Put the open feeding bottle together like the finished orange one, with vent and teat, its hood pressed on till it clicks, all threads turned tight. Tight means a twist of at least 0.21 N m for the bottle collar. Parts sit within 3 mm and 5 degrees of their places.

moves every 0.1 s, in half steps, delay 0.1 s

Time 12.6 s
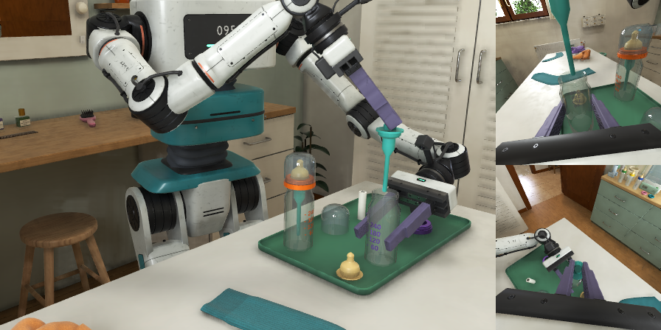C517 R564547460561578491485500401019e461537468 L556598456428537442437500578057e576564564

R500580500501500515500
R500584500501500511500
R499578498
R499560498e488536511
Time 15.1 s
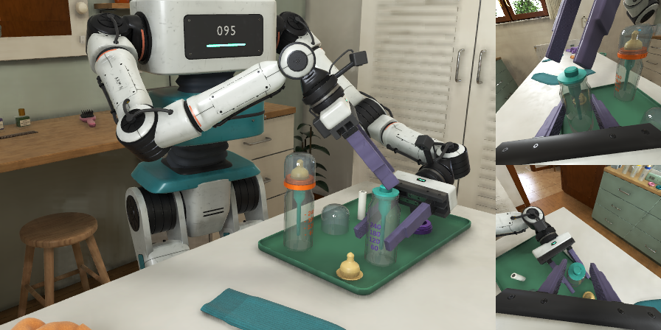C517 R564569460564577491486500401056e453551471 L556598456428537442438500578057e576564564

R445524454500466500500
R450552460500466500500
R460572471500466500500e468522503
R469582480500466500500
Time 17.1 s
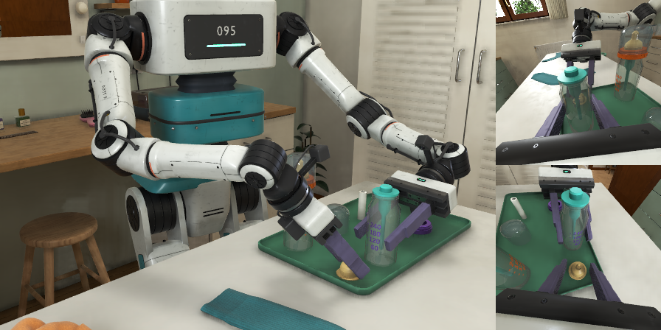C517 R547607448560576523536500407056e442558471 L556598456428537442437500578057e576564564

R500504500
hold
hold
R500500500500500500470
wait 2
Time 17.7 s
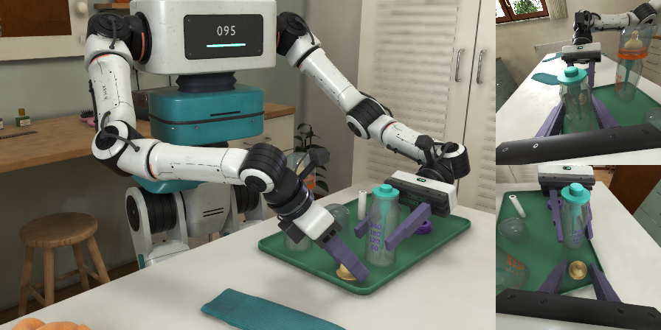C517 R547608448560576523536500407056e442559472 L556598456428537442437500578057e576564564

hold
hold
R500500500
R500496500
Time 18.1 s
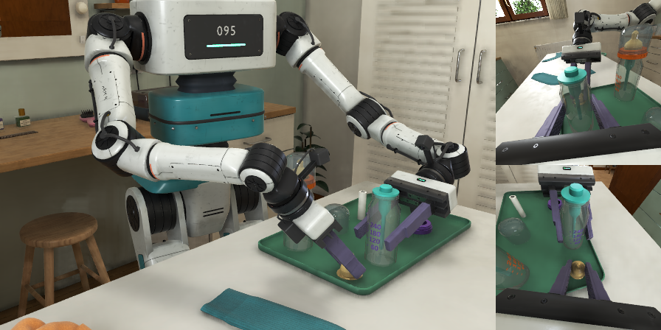C517 R547608448560576523536500407031e442559472 L556598456428537442438500578057e576564564

R500476500500506500500
R502452499500512500500
R504430498500518500500e486496494
R504416498500524500500
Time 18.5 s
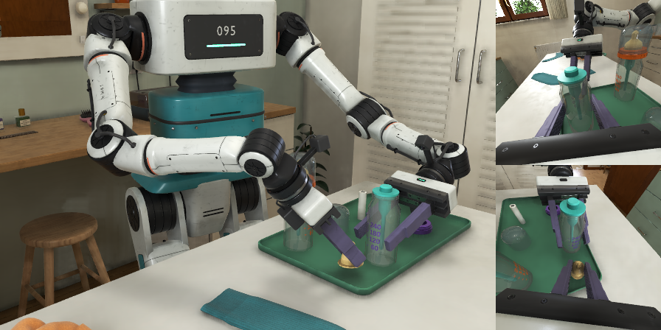C517 R547600448562576519530500404028e440558471 L556598456428537442438500578057e576564564

R508410503500524500500
R512408505500524500500
R519410511500524500500
R524416517502524499500
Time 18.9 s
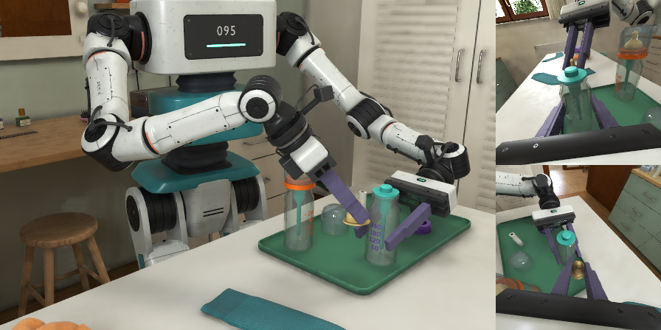C517 R549580449564577506511499401028e439555468 L556598456428537442438500578057e576564564

R536424526502524499500
R547440534500524500500
R553470542500522500500e558492517
R551500542500520500500
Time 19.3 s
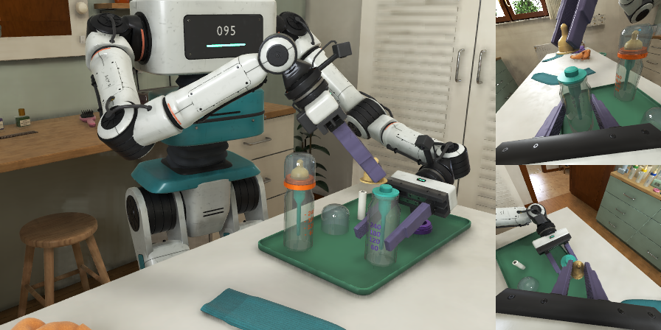C517 R558565455564576495492500400028e447549467 L556598456428537442438500578057e576564564

R535518529500512500500
R516524514500504500500
R505518504
hold
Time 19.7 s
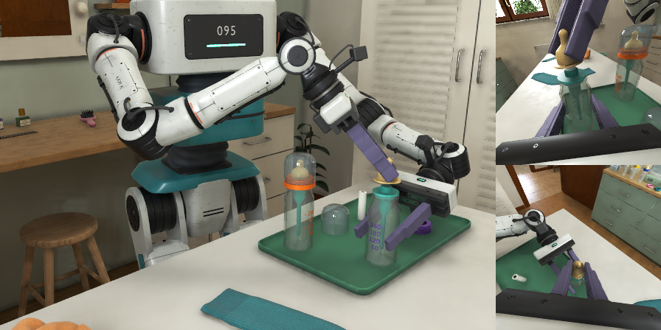C517 R564569460564577490485500401028e454551471 L556598456428537442437500578057e576564564

hold
hold
R499504498501500497500
R497510499
R497512499
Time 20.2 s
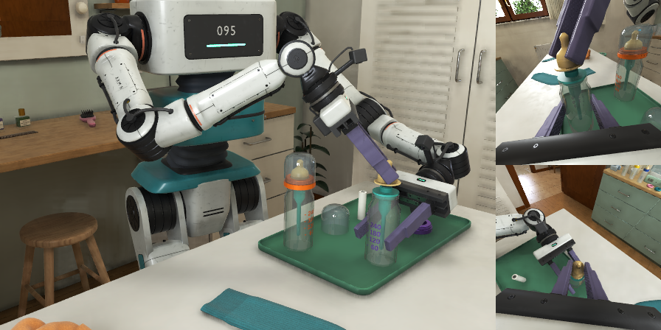C517 R564570460564576490485500401028e454552471 L556598456428537442438500578057e576564564

R500512500
R500514500
R500518500
R500518500
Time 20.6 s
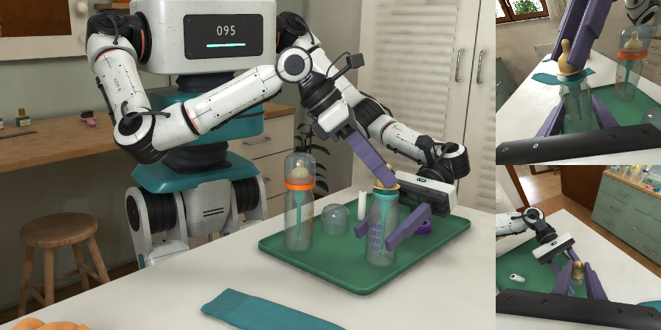C517 R564571460565575490485500401028e452553472 L556598456428537442437500578057e576564564

hold
hold
hold
R500502500500500500540 L500500500500500500519
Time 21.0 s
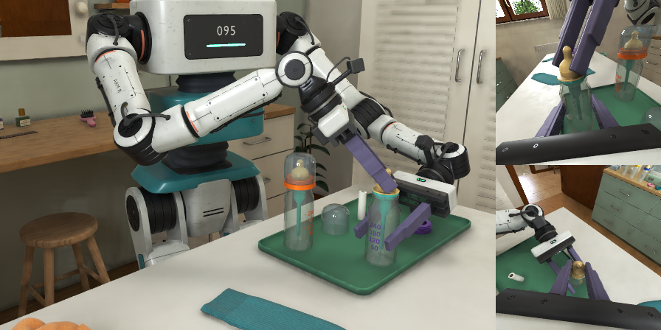C517 R564573460565576490485500401032e452553472 L556598456428537442438500578057e576564564

R500502500500500500540
R500502500500500500540
R500502500500500500540
R502500499500500500524
R500498500
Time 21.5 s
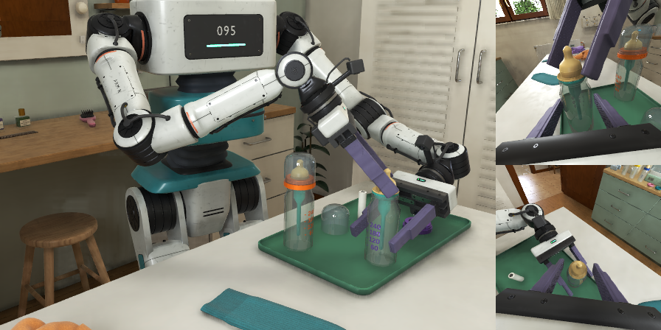C517 R564574460565576490485500401079e452554472 L556598456428537442438500578076e576564564

L504498503
R494494496 L522490516
R487488493 L541480531
R481482489 L554474544503494496500
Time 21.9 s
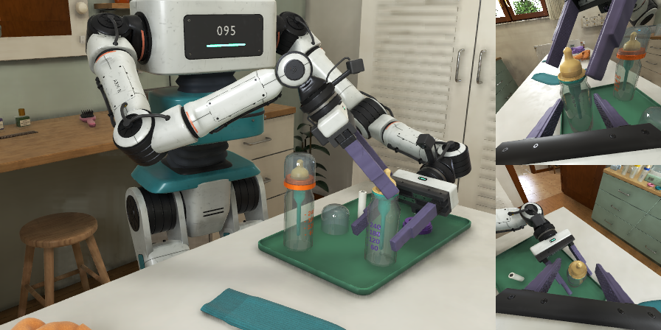C517 R564573460565576490485500401084e452553472 L558597457428537442438500578076e577564565

R477480487499496498500 L558474547505484493500
R474480484499488494500 L550486535514468488500e524504587
R471482483501482488500 L537498524522452482500e521500593
R468486481501478484500 L531502520527446482500
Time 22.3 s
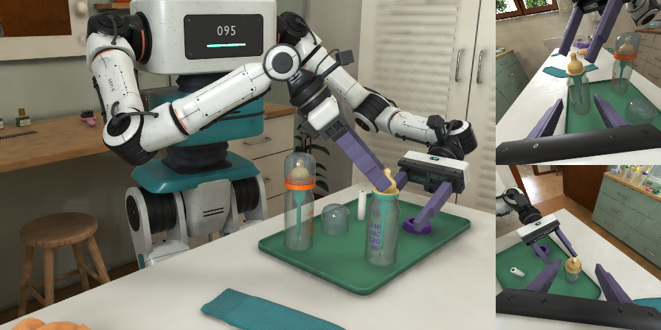C517 R559569457567574492489500401084e447553469 L570592466438545435427500569076e584563580

R468492481501476484500 L530500523526444485500
R468506481501478484500 L529500526528442488500
R473518482501478484500 L529502526532442493500
R479530486502476486500 L532500527533442494500e503498483
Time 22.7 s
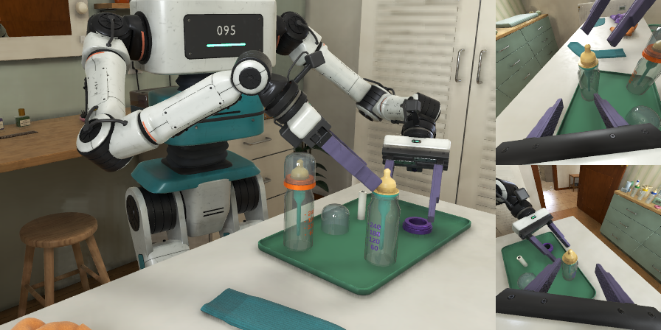C517 R552567453575566505506500400084e435556468 L577593471476565428405500532076e589559594

R486536489502476486500 L532502531532440497500
R492540497503478485500 L531504534532440501500
R497542499503478485500 L528504537534440505500
R502544504503478485500 L525504536534440509500
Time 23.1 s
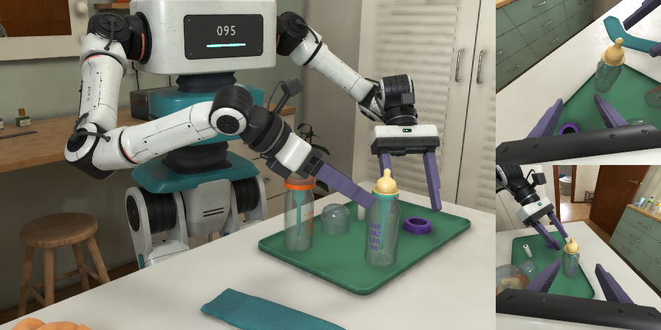C517 R548575451580556520524500403084e430560470 L583593478507582443401500488076e589559588

R507542505505478484500 L521508536534442514500
R510540511506478486500 L517510538531442518500e500480444
R514536513504478487500 L516510539530442518500e516460456
R515530512505480488500 L512510537527442522500e521452467
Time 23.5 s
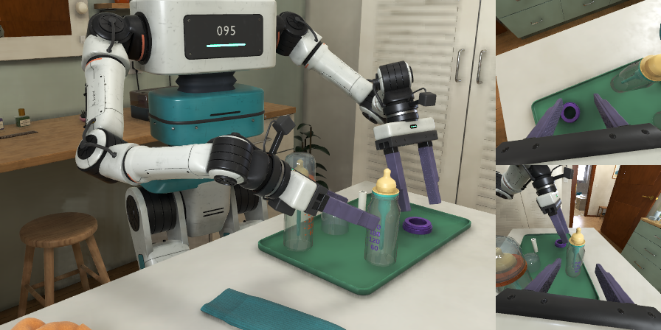C517 R549584452582545536540501408084e435563473 L588594486518594470416499445076e588557576

R516526514504484491500 L511512535524442524500e519456475
R518518513502490495500 L507518528520444526500e508474480
R517512511501496497500 L504522521515450526500e506482486
R513508507 L500524513509466518500e504490495
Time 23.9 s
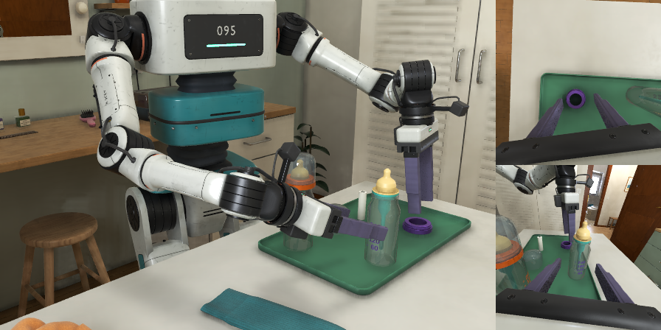C517 R553590455579538548551500414084e444561474 L591597494509600495448500414076e591548570

R509506504 L501526506505484509500
R504502503 L499518503502494504500
hold
hold
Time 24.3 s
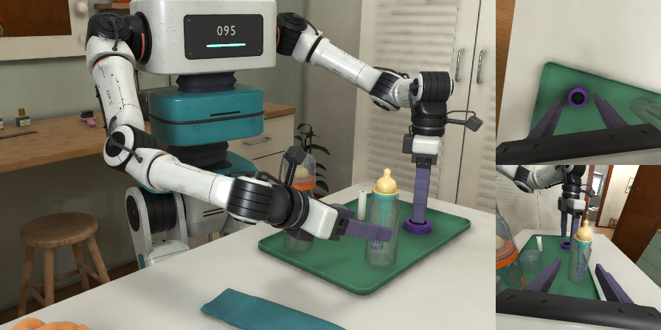C517 R555591457579537548552500414084e446561475 L591602495500600501463500407076e591548569

hold
hold
R519508511 L500512500
R538518521 L499522503
R550522531 L499530503
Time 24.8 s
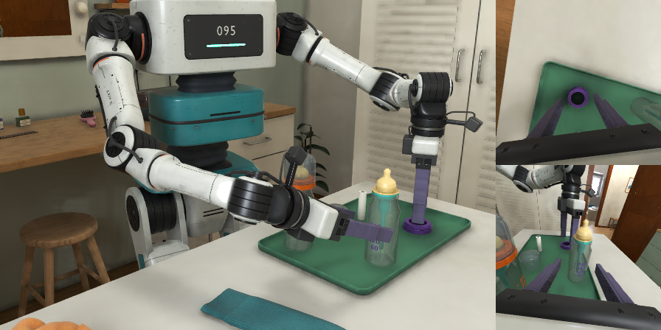C517 R556592457579537548552500414084e447561475 L591603496500600500463500407076e591548569

R552524532 L501530502
R542520525 L500524500
R529514517 L499516498
R514508506 L499508498
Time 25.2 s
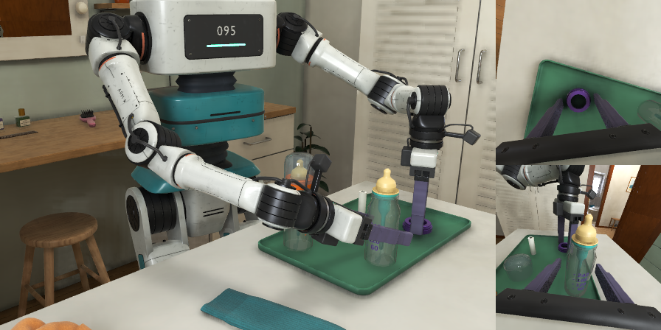C517 R567597464579537548552500415084e456560479 L591609496500600501463500407076e590550570

L500502500
R500500500
hold
R500500500500500500464 L500500500500500500460
